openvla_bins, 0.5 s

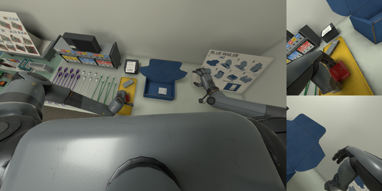R 371 -128 678, -16 -35 92, -17 -91 -38, 68, tips 17 5 123, 27 89 125, 6 89 125, -16 89 121. L -157 26 793, -2 35 94, 8 93 -35, 51, tips 17 -15 123, 27 -82 125, 6 -83 125, -16 -83 121. Base. Head -3 69. Camera 1568, 0 -36 -93

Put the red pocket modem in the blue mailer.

128 128 128 128 128 128 179 128 128 128 128 128 128 128 128 128 128 128 128 161 85 80 128 131 135 96 128 128 128 128 128 128 128 128 128 128 128 128 128 128 128 128 128
